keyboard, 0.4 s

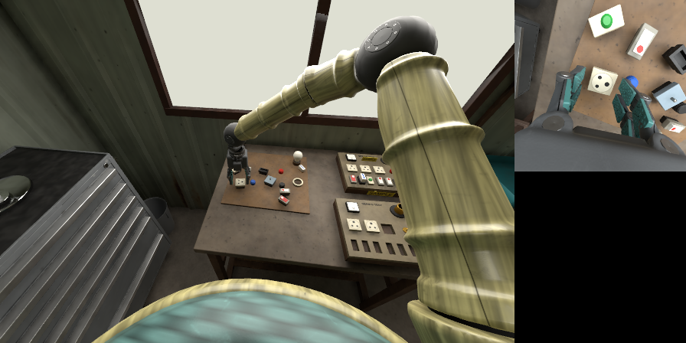R -79 626 586, -1 100 1, 100 1 4, 59. Base. Camera 689, 0 71 71, 100 0 0

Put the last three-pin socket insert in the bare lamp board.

> d2 f16 w1
